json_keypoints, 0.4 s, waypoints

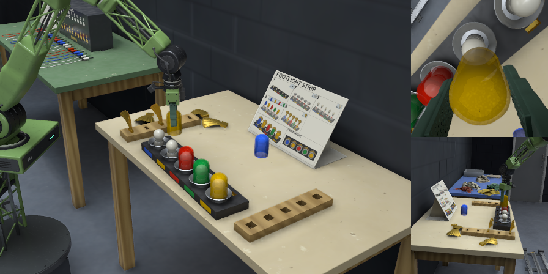R 800 -61 180, 0 0 -100, -21 98 0, 55. Base. Camera 1223 -1721 959, -16 88 -44, 98 18 0
{"arm": {"points": [799.9, -61.3, 300.1, 808.4, -97.7, 180.1, 792.6, -24.1, 180.2]}, "base": [0.0, 0.0, 0.000]}

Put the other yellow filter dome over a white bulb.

{"arm": {"points": [790.4, -69.9, 298.0, 797.8, -105.7, 178.0, 783.1, -33.7, 178.1]}, "base": [-0.1, -0.1, 0.000]}
